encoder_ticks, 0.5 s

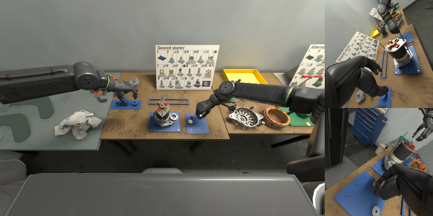R joints 87 56 -118 95 130 -54 -80, 423 -218 82, -15 -2 -99, -14 99 0, 0, tips 12 30 104, 14 46 105, 6 37 57, -8 34 52, -17 33 47. L joints 105 64 -114 123 87 -40 5, 449 158 217, 0 0 -100, -57 82 0, 39, tips 13 -14 104, 20 -65 105, 5 -66 105, -8 -34 56, -18 -33 50. Torso joints 746. Base. Head 0 56. Camera 124 -1 624, 56 0 -83, 0 -100 0
3038,2681,709,3124,3528,1432,1139,0,12,30,104,14,46,105,6,37,57,-8,34,52,-17,33,47,3239,2772,754,3453,3033,1588,2103,39,13,-14,104,20,-65,105,5,-66,105,-8,-34,56,-18,-33,50,746,0,0,2048,2048,2686

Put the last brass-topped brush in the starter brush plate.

3153,2509,746,3162,3567,1317,1190,0,14,42,99,15,35,100,6,37,54,-8,34,49,-17,33,44,3243,2773,756,3454,3038,1585,2101,39,13,-13,104,20,-65,105,5,-66,105,-8,-34,55,-17,-33,50,744,0,0,2048,2049,2684
